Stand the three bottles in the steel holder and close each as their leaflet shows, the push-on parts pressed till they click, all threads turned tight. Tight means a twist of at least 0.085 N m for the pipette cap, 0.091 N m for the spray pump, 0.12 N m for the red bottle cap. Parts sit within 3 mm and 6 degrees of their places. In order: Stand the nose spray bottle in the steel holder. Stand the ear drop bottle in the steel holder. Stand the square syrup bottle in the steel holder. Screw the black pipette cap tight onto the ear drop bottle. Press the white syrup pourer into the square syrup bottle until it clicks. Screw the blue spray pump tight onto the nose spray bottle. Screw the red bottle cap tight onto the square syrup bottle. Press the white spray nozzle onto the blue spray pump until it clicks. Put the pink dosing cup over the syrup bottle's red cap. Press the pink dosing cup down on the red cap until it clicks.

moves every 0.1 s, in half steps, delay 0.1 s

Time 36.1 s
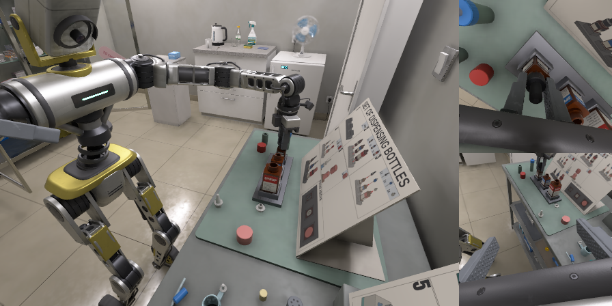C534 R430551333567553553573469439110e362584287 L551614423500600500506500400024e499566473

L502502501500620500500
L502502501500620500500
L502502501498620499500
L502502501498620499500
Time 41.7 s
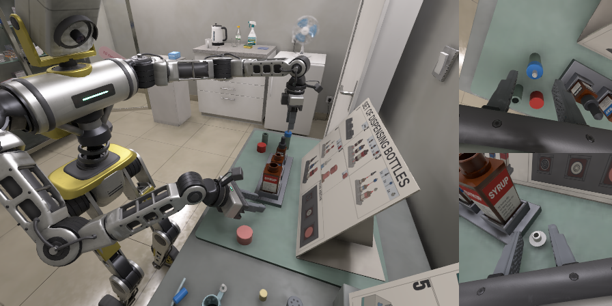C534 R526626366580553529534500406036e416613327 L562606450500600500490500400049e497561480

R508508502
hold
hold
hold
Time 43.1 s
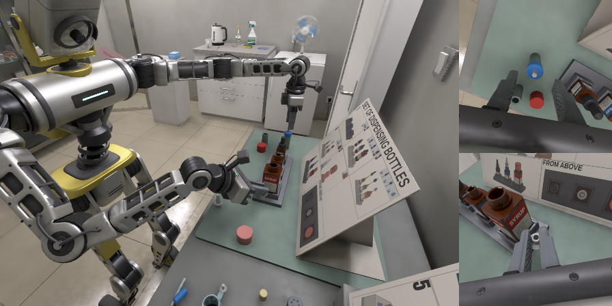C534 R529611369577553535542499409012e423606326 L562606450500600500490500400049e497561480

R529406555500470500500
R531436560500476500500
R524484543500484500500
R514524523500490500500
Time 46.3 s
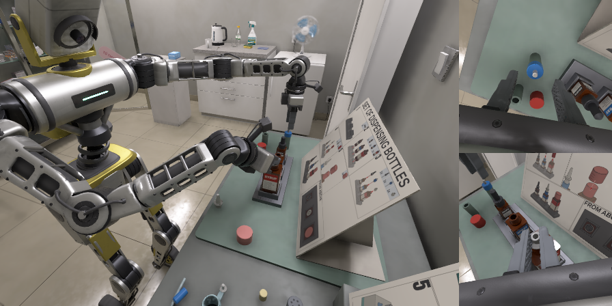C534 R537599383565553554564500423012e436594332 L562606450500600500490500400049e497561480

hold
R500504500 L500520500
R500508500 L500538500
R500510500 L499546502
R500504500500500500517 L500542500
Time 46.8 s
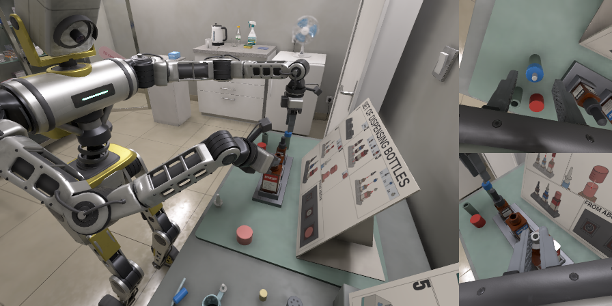C534 R537600383566553554564500423012e436594332 L562610450500600500490500400049e497562480

L500534500
L500522500500500500460
L500510500500500500460
L500502500500500500460
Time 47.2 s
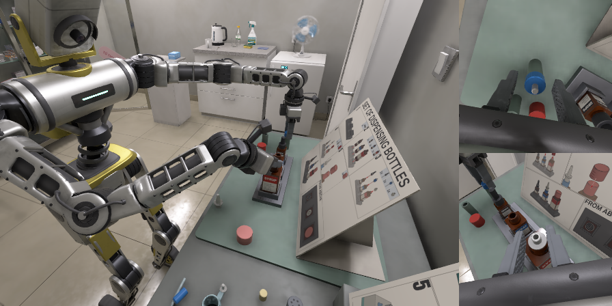C534 R537600383566553554564500423029e436594332 L562617450500600500490500400048e497565480

L500500500500500500490
R499498497 L500500500500500500490
R488486490 L500500500500500500490
R473474479500496500500
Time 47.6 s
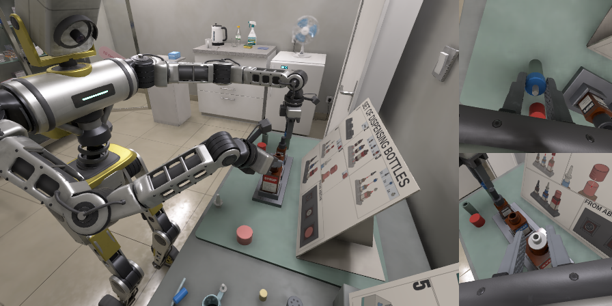C534 R536600383565553554564500423029e436594332 L562618450500600500490500400026e497565480

R449480469499490502500e473516464
R430498463499486502507 L500496500
R416526461497480501500 L500474500
R407546462497476503500 L501446498
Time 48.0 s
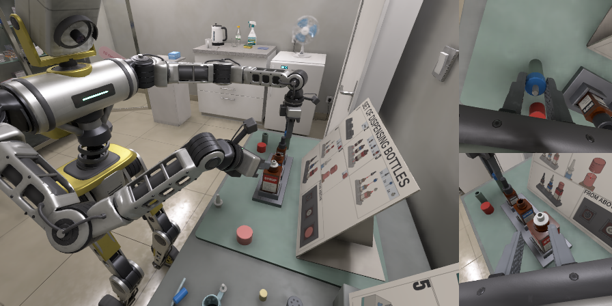C534 R524597376561554558569500428036e430597324 L562617450500600500490500400026e497565480

R405558464497474503500 L501418498500496500500
R406560466497474503500 L502402492500486500500
R415556469499476502500 L513412460500456500500
R425550470499480502500 L522436425500428500500
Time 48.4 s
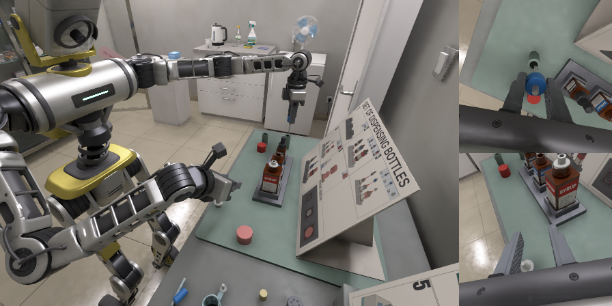C534 R504609369549556567581499442036e415605314 L563599448500600499499499400026e498559479

R443540476499486502500 L514462408502412501500
R457526482499492502500 L500480406500408500500
R477512493 L486490412500408500500
R492504498 L476494415500408500500
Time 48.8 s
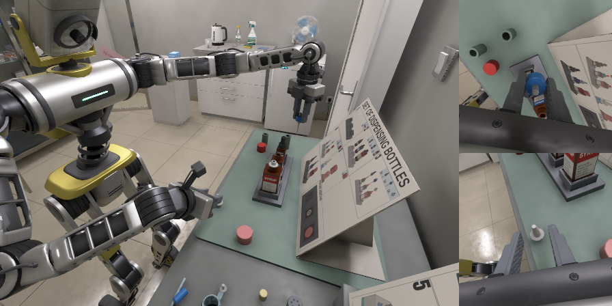C534 R492616364542557571586500449036e404608309 L564591429500600500560500420026e502553463

R500500500500498500500 L463496417500406500500
L451494422500408500500
L440496431498412499500
Re500500500 L435500440497422501500e500506508
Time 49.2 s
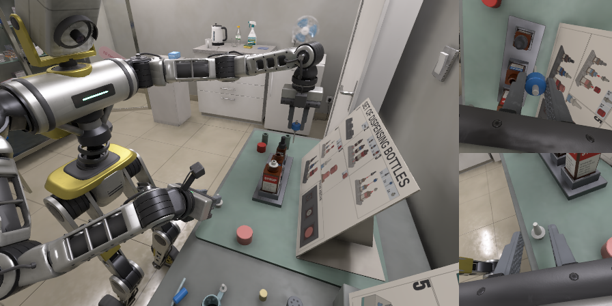C534 R492616364541557571586500450036e403608309 L555590412501600500597499476026e502555457

L442510459499440502500e501504511
Re501504504 L455516475499458502500e500510515
L476514490499478502500
L494506500500492500500
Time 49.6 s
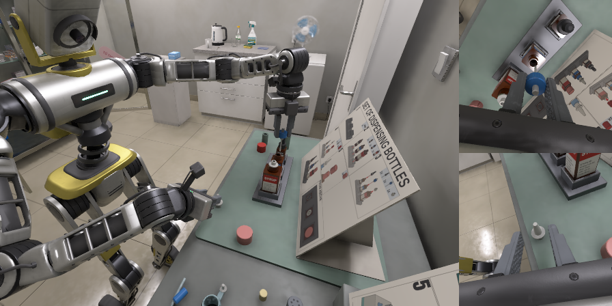C534 R492616364541557571586500450036e403609309 L544592404500600500599500515026e502557459

L500500500500498500500
L500500500
L500502500
L502516501
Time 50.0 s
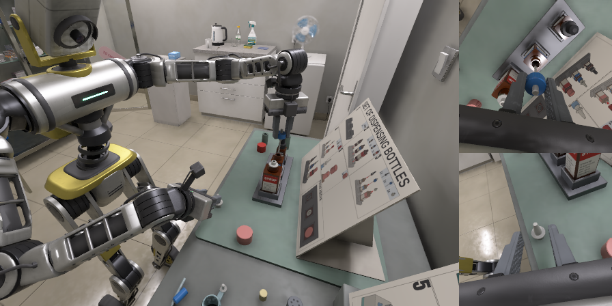C534 R492616364541557571586500450036e403609310 L543592404500600500599500517026e502557459

L501530503
L499538502
L500540500
L500538500
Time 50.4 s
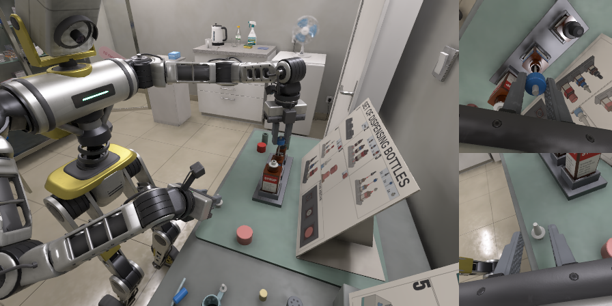C534 R492616364541557571586500450036e403609310 L543599404500600500599500517026e502560460

L500538500
L500534500
L500530500
L500522500
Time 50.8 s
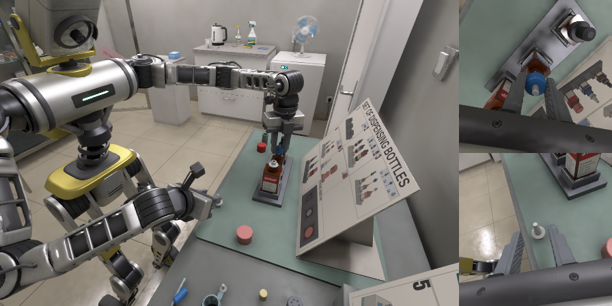C534 R492616364541557571586500450036e403609310 L543607404500600500599500517026e502563461

L500516500
L500512500
L500510500
L500506500
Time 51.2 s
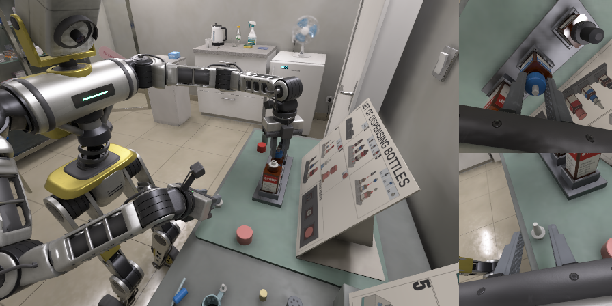C534 R492616364541557571586500450036e403609310 L543610404500600500599500517026e501565462

L500506500500508500500
L502504501500550500500
L502506501500594500500
L502506501500616500500
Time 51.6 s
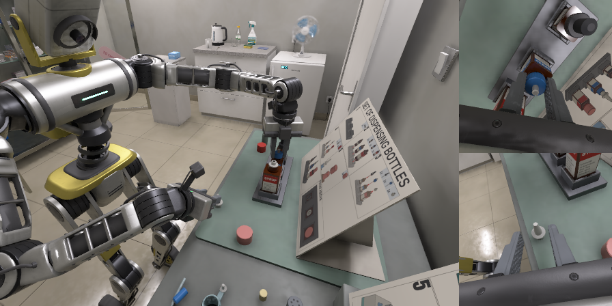C534 R492616364541557571586500450036e403609310 L543611404500600500600500492026e501565462

L502506501500620500500
L502506501500622500500
L502506501500622500500
L502506501500622500500
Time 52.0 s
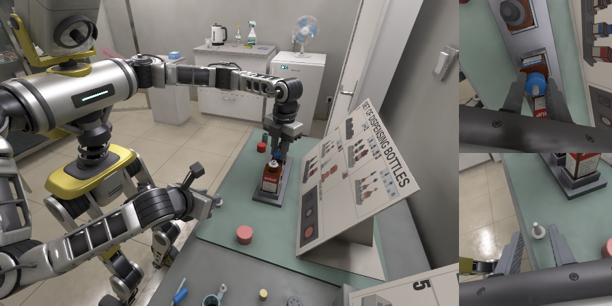C534 R492616364541557571586500450036e403609310 L544611404500600500557500417026e501564462

L503506499500620500500
L503506499500620500500
L501506498500622500500
L501506498501622498500
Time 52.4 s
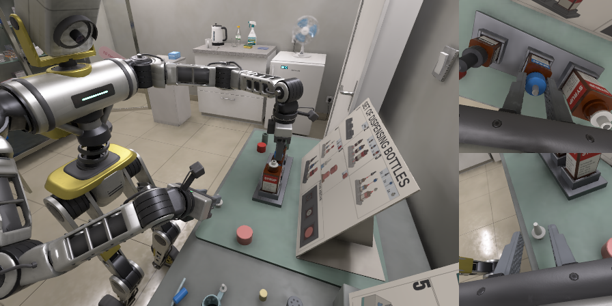C534 R492616364541557571586500450036e403609310 L544611404500600500471500404026e502564461

L501506498500622500500
L502506501500622500500
L500506500500622500500
L501506498500622500500
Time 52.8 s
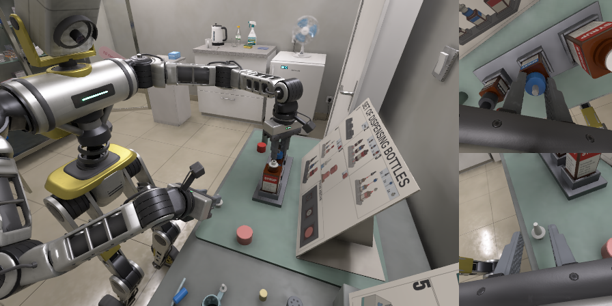C534 R492616364541557571586500450036e403609310 L544611404500600500407500463026e502563462

L501506498500622500500
L500506500500622500500
L500506500500622500500
L500506500500620500500
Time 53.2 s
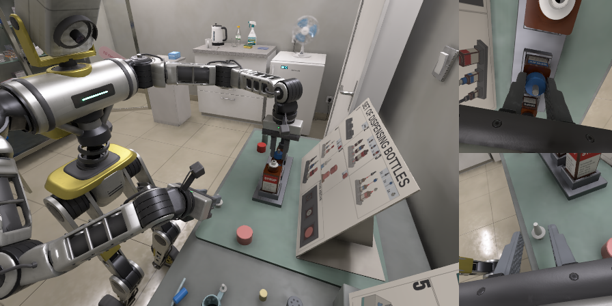C534 R492616364541557571586500450036e403609310 L543611403500600500413500549026e502562462

L500506500500620500500
L500506500500622500500
L500506500500622500500
L500506500500622500500
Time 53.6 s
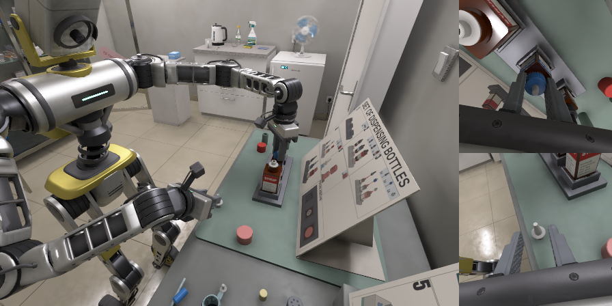C534 R492616364541557571586500450036e403609310 L543611404500600500484500599026e502562462

L500504500500614500500
L500504500500572500500
L500504500500528500514
hold
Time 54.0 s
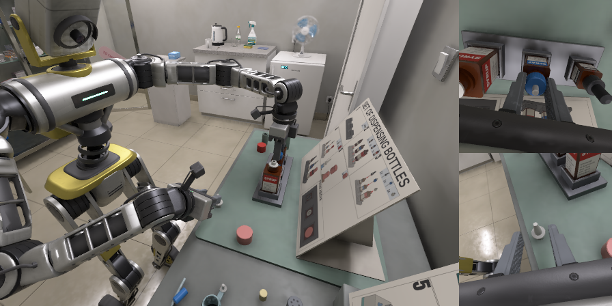C534 R492616364541557571586500450036e403609310 L543611404500600500547500588026e502561462

L500504500
hold
hold
hold
L500500500500450500500
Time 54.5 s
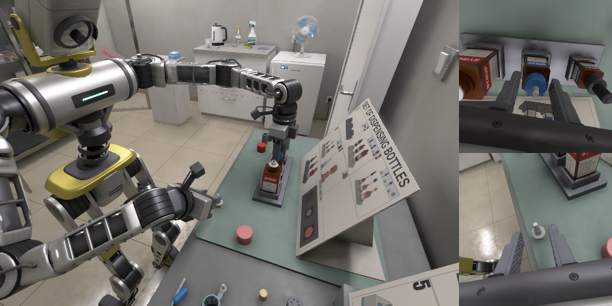C534 R492616364541557571586500450036e403609310 L543612404500600500548500588040e502561462

L500500500500400500500
L500500500500382500500
L501500498500380500500
L501500498500380500500
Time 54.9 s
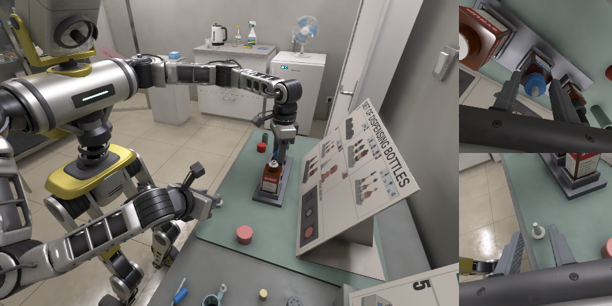C534 R492616364541557571586500450036e403609310 L543612404500600500481500598040e502562462

L500500500500380500500
L500500500500380500500
L500500500500380500500
L501500498500380500500e501496498
